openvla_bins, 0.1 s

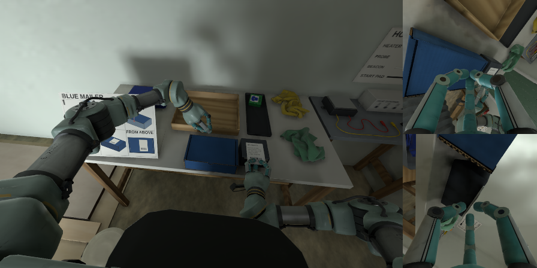R 233 125 708, 28 -52 81, 7 -83 -56, 17, tips 0 -17 147, 14 8 147, -14 8 147. L 31 -22 753, 57 56 61, 52 -82 26, 4, tips 0 9 147, 9 -5 147, -9 -5 147. Base. Head 6 48. Camera 691, 0 -67 -75

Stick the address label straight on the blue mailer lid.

128 128 129 128 128 128 14 128 131 127 126 127 128 130 127 128 128 128 128 128 128 128 1 128 128 128 127 129 128 129 129 128 128 128 128 128 128
